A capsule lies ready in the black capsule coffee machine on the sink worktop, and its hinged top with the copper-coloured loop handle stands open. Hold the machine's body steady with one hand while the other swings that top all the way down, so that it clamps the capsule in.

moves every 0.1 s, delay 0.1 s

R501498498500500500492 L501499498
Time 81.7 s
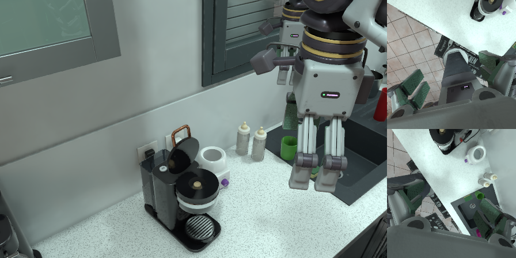C535 R559590445500600500515500599112e657555437 L536566337500600500517500599112e581538250

R499500499500500502500 L499504501501501502500
R495503500500499505481 L496512505504504505500
R491506500500497508500 L491522510506507508500
R487508501499497510479 L487530514508509510500e484509486
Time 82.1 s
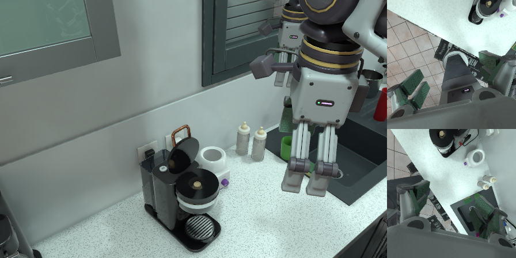C535 R557591446495600500514501599091e658557438 L535570339495600504521497598112e580538248

R484510502499497512500 L485535516510510511500
R483511502500496512479 L485536517510511511500
R484510503500496513500 L486536517510511511500
R485511503499497513480 L486536516510511511500
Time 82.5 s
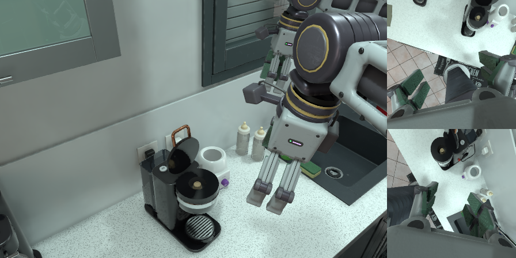C535 R549596447478598499508503600062e660563443 L528586347481596519537489592112e575542242

R485511503499497513500e504518512 L486537516510512511500e488510490
R484510502500496512480 L487538516510513511500e488510493
R484510502500496512500 L487538516510513510500
R484511502499496512481 L486539516510513510500
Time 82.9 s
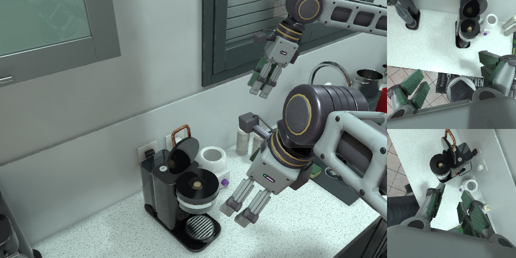C535 R543601449463593496503505600040e663571448 L522600354473590534552484584112e570545237

R484510502499497513500 L486538516510513510500
R485511502500497513482 L487539517509513510500e482514502
R485510502500496512500 L488539517509513509500e482515506
R485510502499496512487 L488539517510513509500e480518507
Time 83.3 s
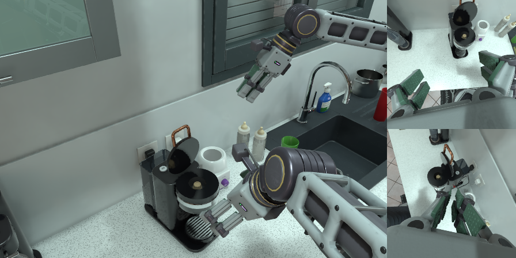C535 R536606451447584493497506600013e665581453 L516617362469580552570482569112e562552236

R484510502499496513500 L488539517511513509500e478521508
R484510501500496513500 L488539518511513508500e477522511
R484510501500497512500 L488539518510513508500e477524515
R484509501499497512500 L488540518510513508500e478526519
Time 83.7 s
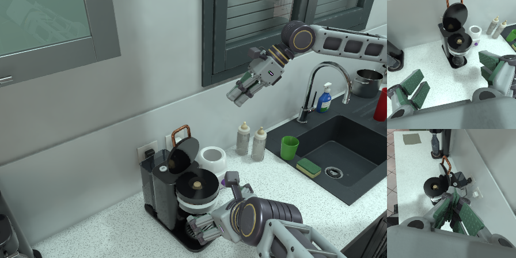C535 R528612453431571488489506599000e666589456 L510636371473566570586483549112e553560239

R484509501499497512500 L489539520511513508500e481524525
R484509501500496512500 L490539521512513508500e481527528
R487507500500497511500 L492533519510512507500e477538516
R491504499499498509500 L493526514508508505500e475547502
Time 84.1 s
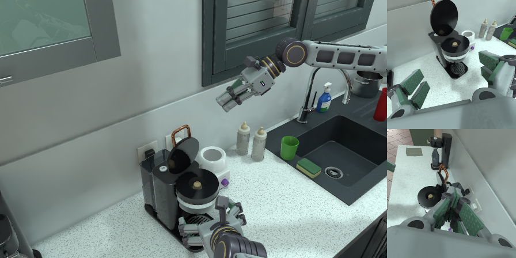C535 R521616454422560484484505599000e666594458 L506651380481553583594486531112e545570248

R493502498500498507500 L494521511507506504500e479545500
R493501498500498506500 L496519510507506504500e487532510
R491504498499498507500 L496522515509507505500e490529521
R488505500499497509500 L495530522511509506500e490536529
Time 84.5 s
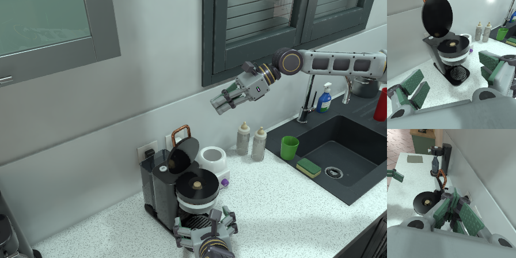C535 R516618454415549481480503598000e665598459 L503662386488541590598490517112e537586250

R487505501500497509500 L494532526512509507500e490547529
R487504500500497509500 L495530525511509506500e492555522
R490502497500498508500 L496523520510507505500e495554516
R494501496500499505500 L498517513508504504500e498544513
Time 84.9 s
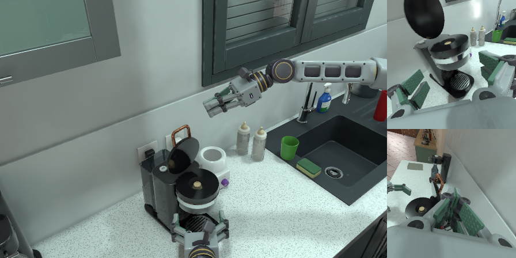C535 R510621456410538477476501597000e663603460 L501676398499525597600497502112e533605261

R498499497500499503500 L500508507505502503500e500527509
L501502502
R502498499
hold
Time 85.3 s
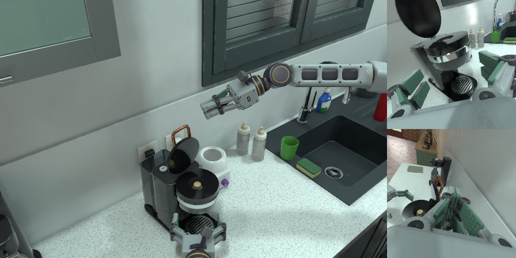C535 R509622455409534476475500597000e661605461 L500680401501519598600500499112e533617263

hold
hold
R501498498
R502496497 L501497497
L501496497
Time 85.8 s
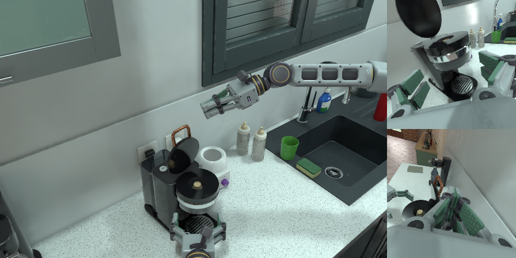C535 R509622455409534476475500597000e661605461 L500680401501519598600500499112e533617263

hold
hold
hold
R494498500500501500500 L501496513
R486498500500502500500 L502493527501501500500
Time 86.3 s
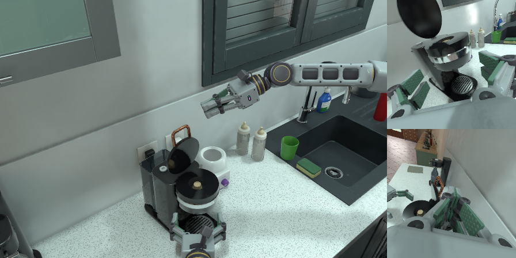C535 R509621455409534476475500597000e662605461 L500679401501519598600500499112e533616263

R479499498 L503494533
R476500495 L501497530
R476500492 L501498521
R478499490 L502498513500500501487
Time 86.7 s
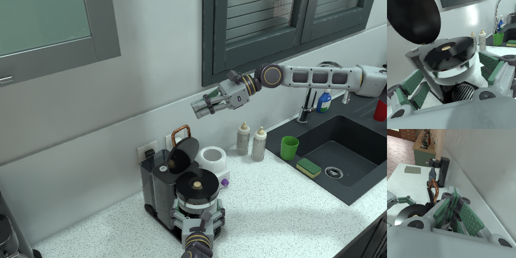C535 R500621455409535477476500597000e653611463 L500678414502519598600500498112e536618275

R481500489 L502497504
R483500490 L502497500500500500500
R486501490
R491502490
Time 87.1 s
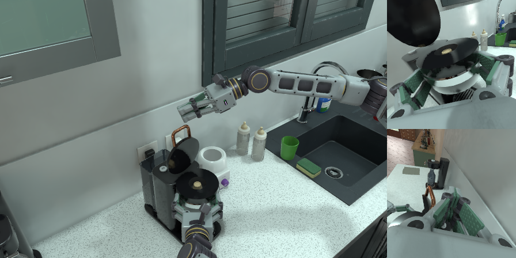C535 R492622452409535477476500597000e642620464 L500678417502519598600500498106e537619279

R495502490
R499500489 L503498499500500500490
R507498485500501500500
R515497480501501499500
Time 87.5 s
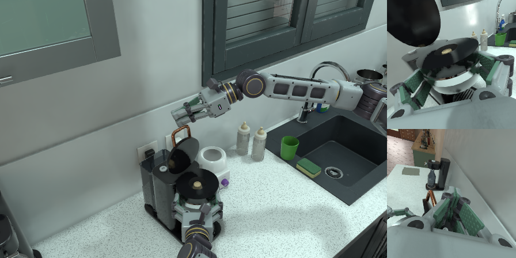C535 R487624447409535477476500597000e639623464 L500678417502519598600500498106e537619279

R523498474501500497500
R528501470501500496500
R532506467501500496500 L503498500
R533512465501499496500
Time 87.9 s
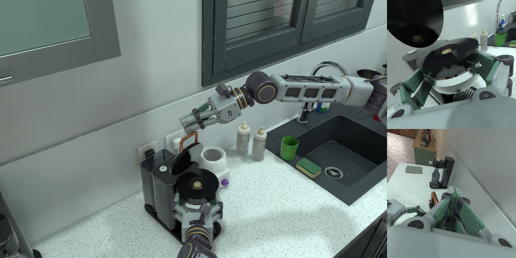C535 R496624437410538478477500597000e646617464 L500678417502519598600500498106e537619279

R532520466501499496500
R529525469501500496500
R525529473501500495500
R520530477501500495500
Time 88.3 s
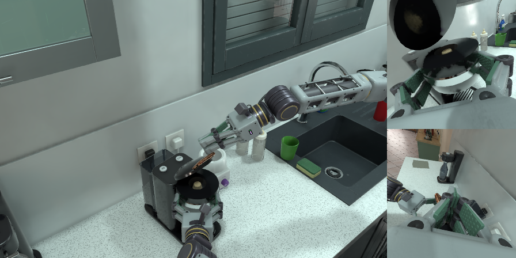C535 R507632425412543479476500597000e656608463 L500678417502519598600500498106e537619279

R515530482501499496500
R511528486501499497500
R508523491
R506519493500500499500
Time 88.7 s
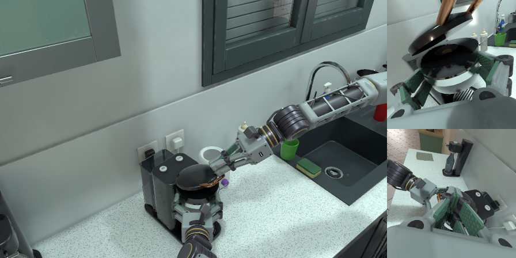C535 R515645416415549479476500597000e657606462 L500678417502519598600500498106e537619279

R505515495
R504513496
R502512498
R501513499
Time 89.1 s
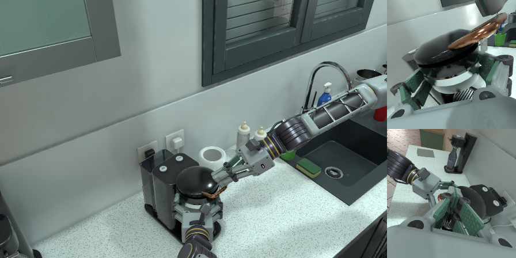C535 R517654413416550479476500597000e657607462 L500678417502519598600500498105e537619279

R501516499
R501518499
R501517499
hold
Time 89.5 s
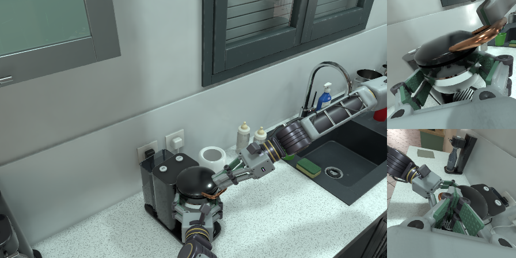C535 R517656413415548479476500597000e656608463 L500678417502519598600500498105e537619280

R500513500
hold
R500513500
R500517500
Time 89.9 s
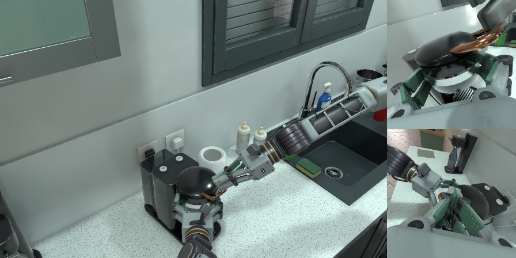C535 R517657413415548478476500597000e656608463 L500678417502519598600500498105e537619280

R500520499
R500520500
R500520500
hold
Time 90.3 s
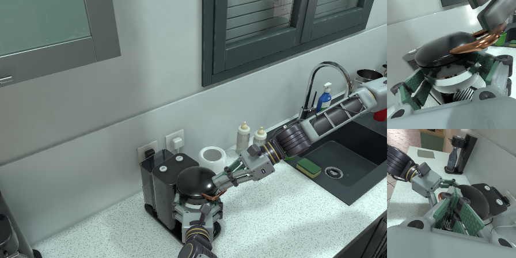C535 R517657413415547478476500597000e656608463 L500678417502519598600500498105e537619280

hold
R500505500 L502498502500501500510
R500490500501501496534 L502498501
R502475500 L502498496
R506462499501500500540 L503497487500500500500
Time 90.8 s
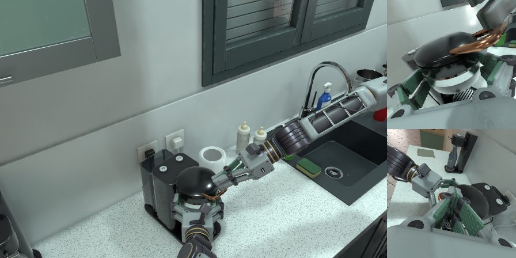C535 R517657413415549479476501597000e656608462 L500678417502519598600500498110e537619280

R511458498501500501540 L503496471
R513461498501500500540e513489496 L502498457
R514467500501499500540e514490495 L500499449
R514473502500499500540 L500499450
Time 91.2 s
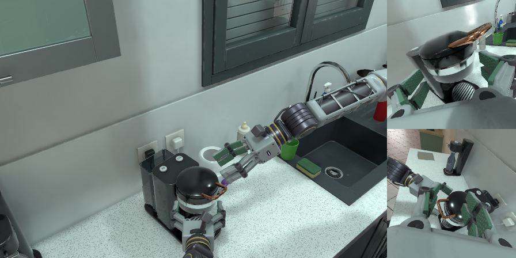C535 R520641414416550480477500597067e662602460 L500678407502519598600500498112e534617269

R512481504500500500527 L501500458e496498466
R510487504 L502501468e499501472
R507492502e503497497 L501500481
hold
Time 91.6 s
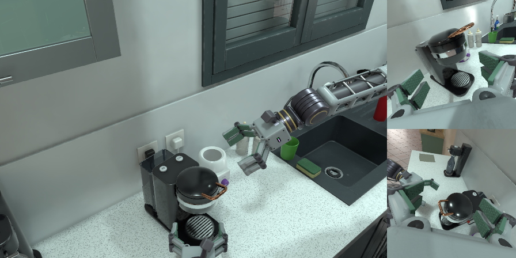C535 R524633415416550480476500597112e669597457 L500678391502519598600500498112e532615252

hold
hold
hold
hold
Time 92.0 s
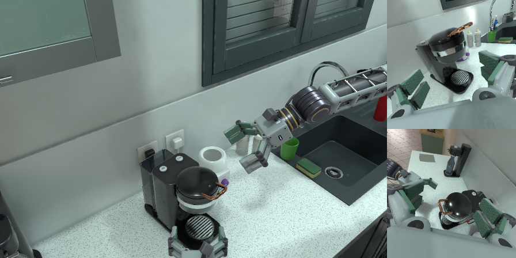C535 R525632416416550479476500597112e670596457 L500678388502519598600500498112e532615251

L502498498
L502498498
R502499498
hold
